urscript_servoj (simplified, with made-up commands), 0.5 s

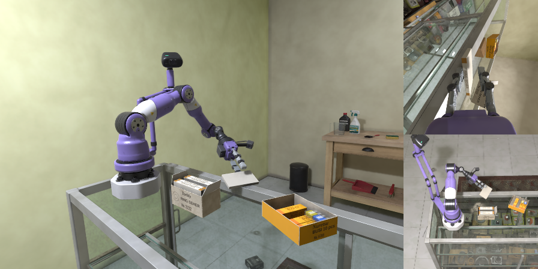R joints -57 62 84 79 38 -23, 322 107 1136, 42 -77 -47, 22 -41 88, 30. Camera 342 -624 1380, -20 97 -16, 98 19 -4
servoj([-0.9966, 1.0879, 1.4632, 1.3732, 0.6566, -0.3960])
rq_move(162)

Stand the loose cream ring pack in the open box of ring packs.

servoj([-0.9974, 1.0872, 1.4652, 1.3725, 0.6551, -0.3917])
rq_move(230)
